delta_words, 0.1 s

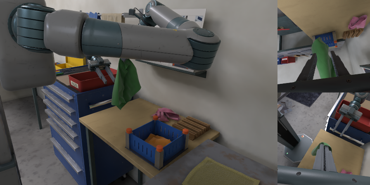R -66 190 958, -52 80 29, 48 0 88, 2. L -166 350 1113, 51 47 -72, 82 0 58, 45. Base. Camera 1428, 0 36 93, 100 -1 0

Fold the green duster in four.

R left 6 down 1 near 5 ccw 9 open 3 L right 8 up 10 away 2 cw 2 B500500500
